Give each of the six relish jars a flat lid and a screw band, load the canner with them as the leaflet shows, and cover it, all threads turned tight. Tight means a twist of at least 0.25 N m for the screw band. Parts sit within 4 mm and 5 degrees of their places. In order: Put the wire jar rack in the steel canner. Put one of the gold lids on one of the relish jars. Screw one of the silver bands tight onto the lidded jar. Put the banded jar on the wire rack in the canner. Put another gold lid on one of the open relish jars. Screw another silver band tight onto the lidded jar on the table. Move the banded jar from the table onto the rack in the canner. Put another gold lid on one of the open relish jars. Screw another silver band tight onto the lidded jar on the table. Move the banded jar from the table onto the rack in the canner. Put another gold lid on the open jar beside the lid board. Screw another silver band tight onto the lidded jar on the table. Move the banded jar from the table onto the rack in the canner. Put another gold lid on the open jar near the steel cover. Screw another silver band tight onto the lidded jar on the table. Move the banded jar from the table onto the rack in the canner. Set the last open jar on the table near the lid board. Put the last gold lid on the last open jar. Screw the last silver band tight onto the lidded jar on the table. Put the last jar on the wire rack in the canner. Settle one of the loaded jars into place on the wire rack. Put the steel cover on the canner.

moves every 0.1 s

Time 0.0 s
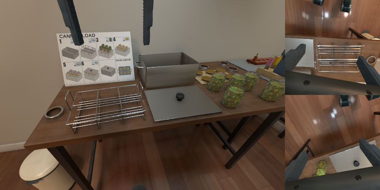C536 R575527299501600500400501497110e613490237 L487518309500600499400500496110e427479268 E499536

hold
R500498500 L500498500
R500493500e500493500 L500493500e500493500
R500487500e500486500 L500487500e500486500
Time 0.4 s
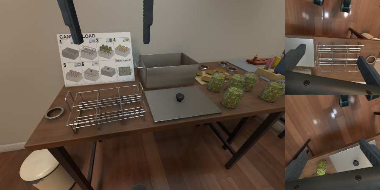C536 R575526299500600500400500497110e613491237 L487517309500600499400500496110e427480268 E499536

R500481500e500481500 L500481500e500481500
R500476500e499479500 L500476500e501480500
R500475500e499478500 L500475500e501479500
R500477500e499478500 L500477500e501479500
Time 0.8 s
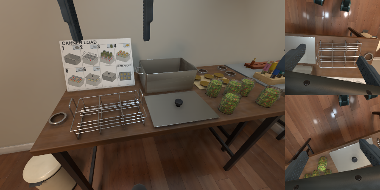C536 R575525299500600501400500497110e613491237 L487516309500600499400500496110e428480268 E499536

R500479500e500479500 L500479500e500479500
R500479500e500479500 L500479500e500479500
R500479500e500479500 L500479500e500479500
R500480500e500479500 L500480500e500479500
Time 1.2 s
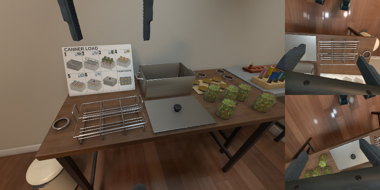C536 R575525299500600500400500497110e613491237 L487516309500600499400500496110e428480268 E499536

R500480500e501480500 L500480500e500479500
R500480500e501480500 L500479500e500479500
R500480500e500479500 L500479500e500479500
R500480500e500479500 L500480500e500479500
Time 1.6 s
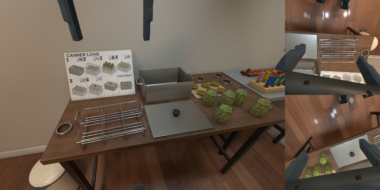C536 R575525299500600500400500497110e613491237 L487516309500600499400500496110e428480268 E499536

R500479500e500479500 L500480500e500479500
R500482500e501480500 L500482500e499480500
R500488500e502483500 L500488500e498482501
R500495500 L500495500
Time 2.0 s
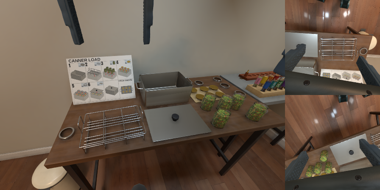C536 R575527299501600500400501497110e613491237 L487518309500600499400500496110e427480268 E499536

hold
hold
hold
hold
R500499500
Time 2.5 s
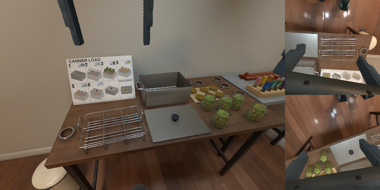C536 R575527299500600500400500497110e613490237 L487518309500600499400500496110e427479269 E499536

R501499500500501500500
R505500500501504501500
R510501499501509502500
R515503499501513502500
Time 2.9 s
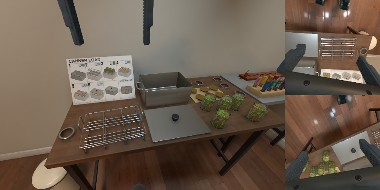C536 R578527299499600501400499506110e615492236 L488518309500600499400500496110e427479269 E499536

R520504499502518503500
R524506499502522504500
R527509498501525506500
R530513497500528507500e519526488
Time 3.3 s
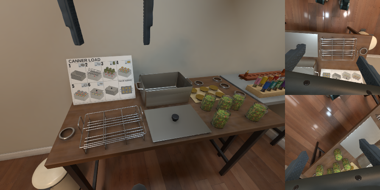C536 R589530298492600505408491539110e620498231 L487518309500600499400500496110e427479269 E499536

R530517498500531508500e520530489
R528521499498533508500e519533490
R525525500496534509500e518535494
R521530502495534510500e518539498
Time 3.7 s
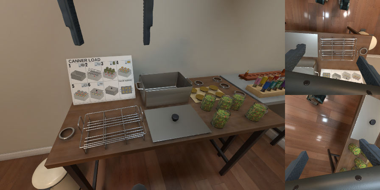C536 R600540298482598508440483578110e629513227 L487518309500600499400500496110e427480269 E499536

R516533505493533510500e517541502
R510535508491532509500e514539509
R503536511490531508500e512539514
R495536514489529507500e510538520
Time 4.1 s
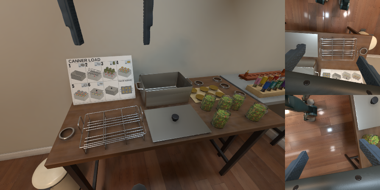C536 R603556302472596506485489598110e635530230 L487518309500600499400500496110e427480268 E499536

R488534517488527505500e508536526
R483532519488525503500e505529531
R479528520488523500500e501525534
R476524520489522498500e498520536
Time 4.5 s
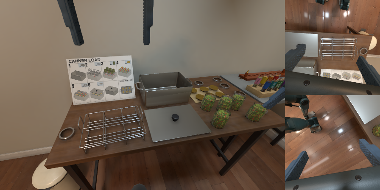C536 R595569310471596500521507598110e637543243 L487518309500600499400500496110e427479268 E499536

R474520520490520496500e496514537 Le500499500
R474516519492518494500e494506536 Le501500500
R475511518494518492500e493501536
R476509516495517491500e492499533
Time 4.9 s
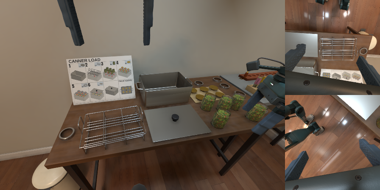C536 R584575318480598496548513587110e634547259 L488518309500600499400500496110e427479268 E499536

R479507514497515491500e491495529 Le499500500
R483505512499513491500e491492524 Le501501500
R486503510500512491500e491493521
R488502508501510492500e492492517
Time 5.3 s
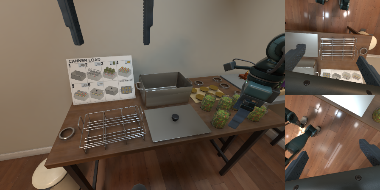C536 R576577323493600498565506576110e630544270 L487518309500600499400500496110e427479268 E499536

R491501507501508493500e493491514
R494500505501506495500e495492509
R496500503501504497500
R498500502501502498500
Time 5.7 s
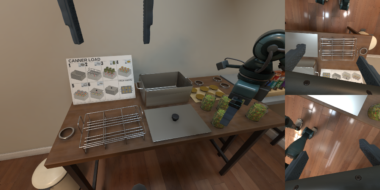C536 R574576325500600500571500570110e627541274 L487517309500600499400500496110e428479268 E499536

R499500501500501499500
R500500500
hold
hold
E496501
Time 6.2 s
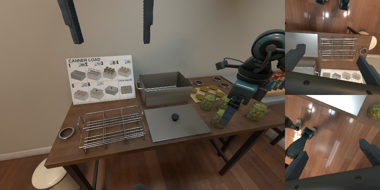C536 R574576325500600500571500570110e627541275 L487517309500600499400500496110e428479268 E499536

E476506
E446514
E419521
E407524
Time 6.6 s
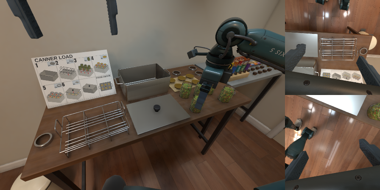C539 R551575339500600500554500584110e614540302 L470516304501600499404500474110e421478251 E485539

E417521
E445514
hold
hold
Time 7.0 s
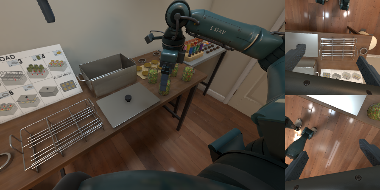C543 R524574348500600500532500595110e594538327 L453515295501600499413500452110e418477231 E472543

hold
hold
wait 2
L497507502500496500500
L492516505500491500490
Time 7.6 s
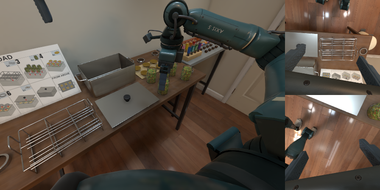C543 R523574348500600500532500595110e593538327 L453516295501600499414500449110e418477231 E471543

L485530510500483500500
L480542514500476500483e491503503
L477551516500471500500e485509508
L475554518501468500491e483514512
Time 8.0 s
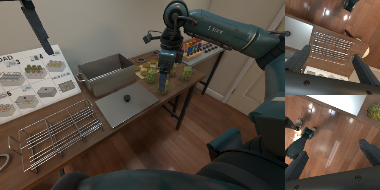C543 R523575348500600500532500595110e593539327 L445533300501600499435500424090e413480233 E471543

L474556519501467500500
L474556518500467500491e486518516
L474556518500467500500e483523519
L474557518501467500490e479529521
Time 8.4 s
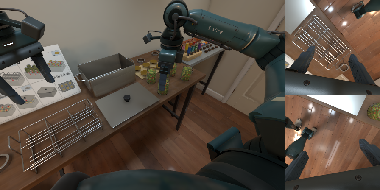C543 R523574348500600500532500595110e593538327 L434557308501600499479499402073e406488240 E471543

L474556518501467501500e478534521
L474556519501467501491e479538521
L474556519501467500500e481540520
L475556518501467500492e485540519
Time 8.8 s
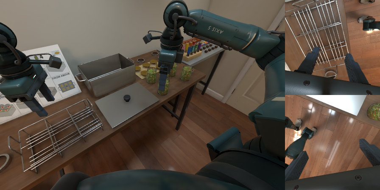C543 R523574348500600500532500595110e593538327 L422582315500600499528499404055e397504249 E471543

L476552517501469500500e487541516
L478546516501472500497e492535514
L484534512501480500500
L490521507501488501500e499515507
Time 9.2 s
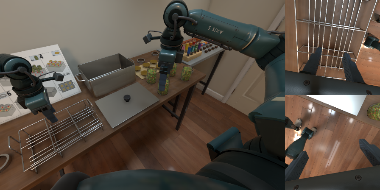C543 R523575348500600500532500595110e593538327 L413602321501600500563499423045e394519255 E471543

L496509504500494501500e499509503
L499502501500498500500
hold
L500500500
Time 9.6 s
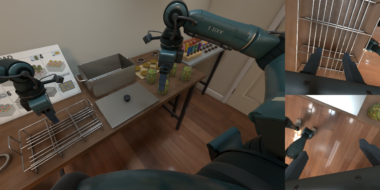C543 R523575348500600500532500595110e593538327 L412604322500600500567500426045e393521256 E471543

L500501500
L500507500
L499516499
L499528499
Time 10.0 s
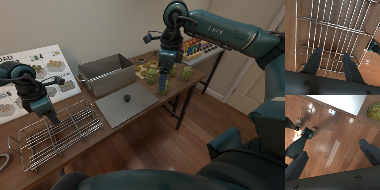C543 R523575348500600500532500595110e593539327 L412608322500600500567500426045e393523256 E471543

L499536499e495527504
L500535499
L500528500
L500518500
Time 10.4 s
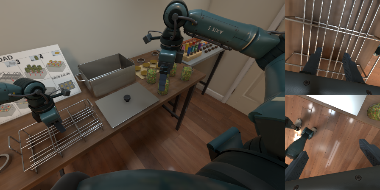C543 R523575348500600500532500595110e593538327 L412622322500600500567500426045e393532258 E471543

L500511500
L500505500
hold
hold
L500500500500500500460
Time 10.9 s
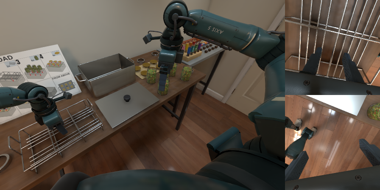C543 R523575348500600500532500595110e593538327 L412625322500600500567500426045e393534259 E471543

L500500500500500500460
L500500500500500500460
L500500500500500500465
hold
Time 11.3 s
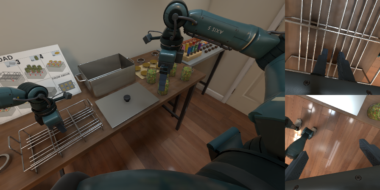C543 R523575348500600500532500595110e593538327 L412625322500600500567500426017e393534259 E471543

hold
hold
hold
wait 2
L500494500
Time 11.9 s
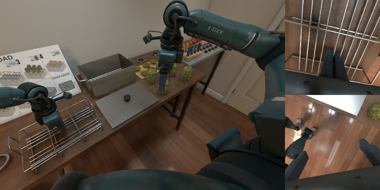C543 R523575348500600500532500595110e593538327 L412625322500600500567500426003e393534259 E471543

L498486499
L491473495
L481464488
L470464481500498500500
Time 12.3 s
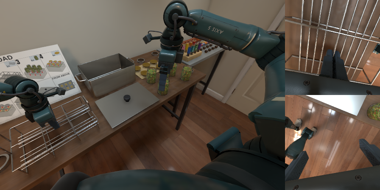C543 R523575348500600500532500595110e593538327 L408615319500600500567500426003e389529253 E471543

L463467476
L460469474500498500500e482485464
L459469474500498500500e485486464
L459470474
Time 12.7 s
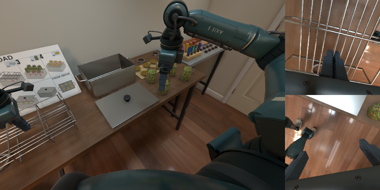C543 R523575348500600500532500595110e593539327 L391602308500600500569500428003e382523238 E471543

L460470475500498500500e486500464
L460469475
L459469474500498500500
L459469474500498500500
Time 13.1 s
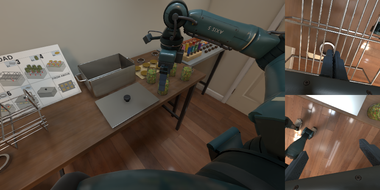C543 R523575348500600500532500595110e593538327 L374589297500600500571500429003e377522223 E471543

L460469474499498501500
L460469475500498501500
L460469475500498500500
L460469474500498500500
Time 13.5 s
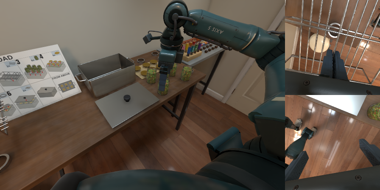C543 R523575348500600500532500595110e593538327 L357577286500600500573500431003e376521213 E471543

L461469475e501494489
L463471477500498501500e502493494
L467474479e502494497
L476481485e501496500
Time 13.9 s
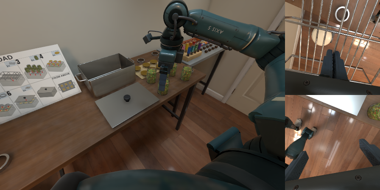C543 R523574348500600500532500595110e593538327 L341565275500600500574500433003e376519210 E471543

L485488491e501497501
L494494496499499500500
hold
hold
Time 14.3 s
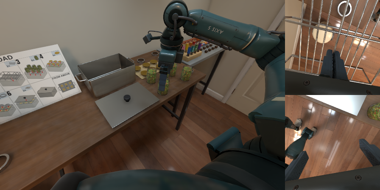C543 R523575348500600500532500595110e593538327 L337562273500600500575499434003e377518210 E471543

hold
hold
B501499500
B502496499
B504493499
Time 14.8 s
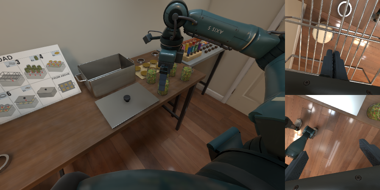C543 R523574348500600500532500595110e593538328 L337562273500600500575500434003e377519210 E471543

B505491498
B507488498
L500499500 B508486497
B509483497
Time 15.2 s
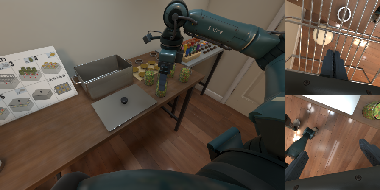C543 R523574348500600500532500595110e593538327 L337562273500600500575500434003e377519210 E471543

B510481496
B512478496
B514476496
B515474495
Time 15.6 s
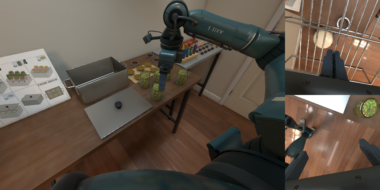C543 R523574348500600500532500595110e593538327 L337562273500600500575500434003e377519210 E471543

B516472495
B516470494
B517469494
B519467494
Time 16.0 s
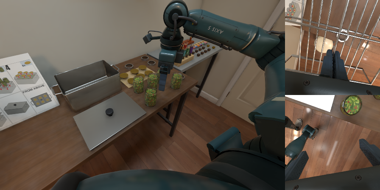C543 R523574348500600500532500595110e593538327 L337562273500600500575500434003e377519210 E471543

B520465494
B520464493
B520463493
B521462493
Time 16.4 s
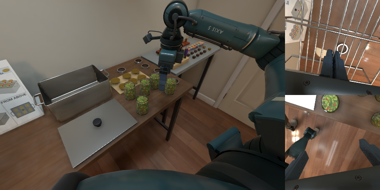C543 R523574348500600500532500595110e593538327 L337562273500600500575500434003e377519210 E471543

B522461493
B522460492
B523459492
B523459493
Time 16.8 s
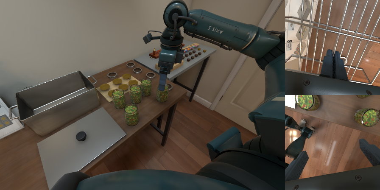C543 R523574348500600500532500595110e593538327 L337562273500600500575500434003e377519210 E471543

B523460493
B522460492
B522460492
B522460493
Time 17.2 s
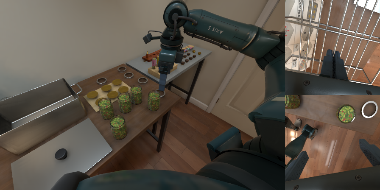C543 R523574348500600500532500595110e593538327 L337562273500600500575499434003e377519210 E471543

B522461493
B521461493
B521462493
B520464493
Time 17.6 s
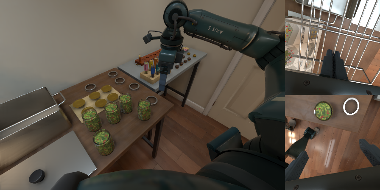C543 R523574348500600500532500595110e593538327 L337562273500600500575500434003e377519210 E471543

B520465493
B519466494
B518468494
B517470494
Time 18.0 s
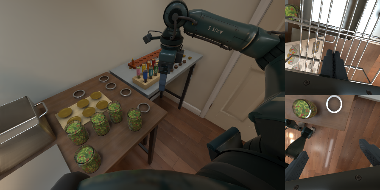C543 R523575348500600500532500595110e593538327 L337562273500600500575499434003e377519210 E471543

B516472494
B515473495
B513475496
B512478496
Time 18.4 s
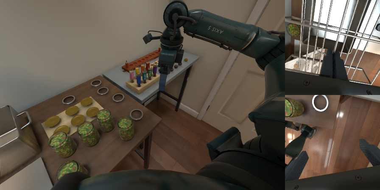C543 R523575348500600500532500595110e593538327 L337562273500600500575499434003e377519210 E471543

B511481496
B510483497
B508485498
B507488498
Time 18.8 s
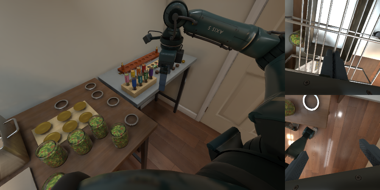C543 R523575348500600500532500595110e593538327 L337562273500600500575499434003e377519210 E471543

B506490498
B504493498
B502496499
hold
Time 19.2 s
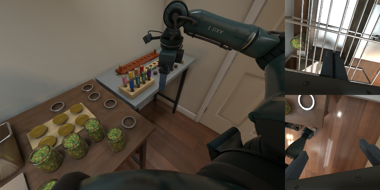C543 R523575348500600500532500595110e593538327 L337562273500600500575499434003e376519210 E471543

hold
hold
hold
hold
E507500
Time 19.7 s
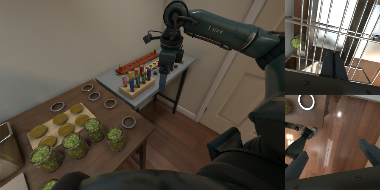C543 R523575348500600500532500595110e593538327 L337562273500600500575500434003e377519210 E471543

E528500
E560500
E594500
E622500
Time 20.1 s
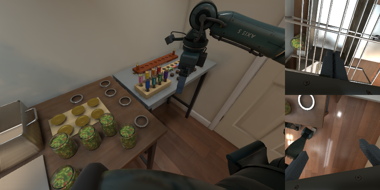C543 R546574341500600500550500587110e611538307 L349562305500600500560500420003e375519236 E483543

E639500
E643500
E634500
E613500
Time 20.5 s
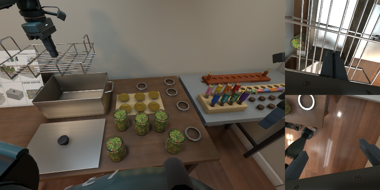C543 R601574298500600500590500544110e635538233 L417562378500600500505500400003e400519306 E517543

E581500
hold
hold
hold
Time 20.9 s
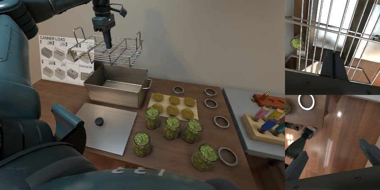C543 R615574268500600500598500517110e631538197 L461562396500600500477500403003e424519331 E533543

hold
hold
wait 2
L502499499
L505500497
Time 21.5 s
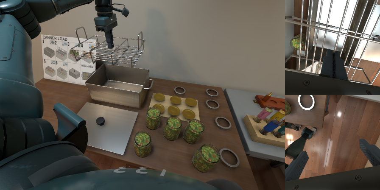C543 R615574268500600500599500517110e630538196 L462562396500600500477500403003e425519332 E533543

L510502495
L512504494
L511511494
L507518496
